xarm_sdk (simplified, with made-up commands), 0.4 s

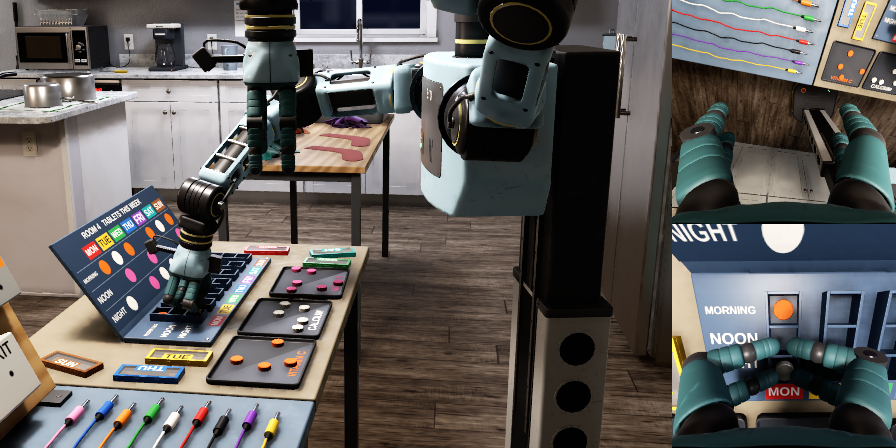R 549 -120 26, 20 -4 -98, -18 -98 0, 5, tips 19 -11 107, 19 10 107, -19 13 109, -19 -13 108. L 358 312 400, 0 0 -100, 0 -100 0, 112, tips 19 66 131, 19 -66 131, -19 -66 131, -19 66 131. Base. Camera 318 1277 572, -3 -96 -26, -100 4 -1
right.set_servo_cartesian([549.0, -120.4, 25.9, 179.7, -11.7, -10.1])
right.set_gripper_position(36)
right.move_thumb(18.6, -10.9, 107.4)
right.move_index(18.6, 10.0, 106.8)
right.move_middle(-18.6, 13.4, 108.6)
right.move_ring(-18.6, -13.1, 108.4)
left.set_servo_cartesian([357.9, 312.5, 399.7, 179.9, 0.1, 0.0])
left.set_gripper_position(850)
left.move_thumb(18.6, 66.1, 131.0)
left.move_index(18.6, -66.1, 131.0)
left.move_middle(-18.6, -66.1, 131.0)
left.move_ring(-18.6, 66.1, 131.0)
base.move(0.0, 0.0, 0.0)

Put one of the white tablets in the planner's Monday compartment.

right.set_servo_cartesian([549.7, -120.6, 24.9, 179.7, -11.8, -10.1])
right.set_gripper_position(61)
right.move_thumb(18.6, -12.9, 108.4)
right.move_index(18.6, 12.4, 107.8)
right.move_middle(-18.6, 12.4, 107.7)
right.move_ring(-18.6, -13.0, 107.5)
left.set_servo_cartesian([358.3, 312.5, 399.6, 179.9, 0.1, 0.0])
